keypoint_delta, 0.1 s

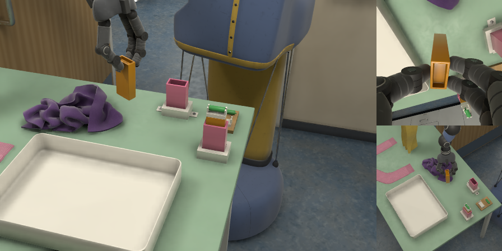R -144 564 1026, 15 98 -14, 66 1 75, 19, tips 0 -21 176, 15 20 178, -15 20 178. Camera 803, 1 60 80, 100 -2 0

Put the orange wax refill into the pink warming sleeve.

R536495534518500516494499498t500514495i500488496m500490496
